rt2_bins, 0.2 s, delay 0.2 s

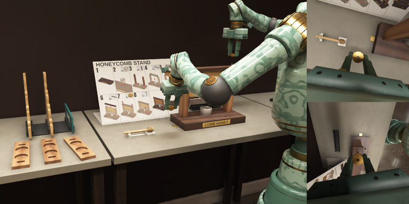R 410 -144 330, 0 0 -100, -98 22 0, 30. L 506 246 133, 29 -17 -94, -51 -86 0, 31. Base. Camera -179 1292 509, 57 -77 -28, -80 -60 2

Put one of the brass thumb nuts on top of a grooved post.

0 128 128 128 128 128 128 200 128 128 128 128 128 128 206 128 128 128
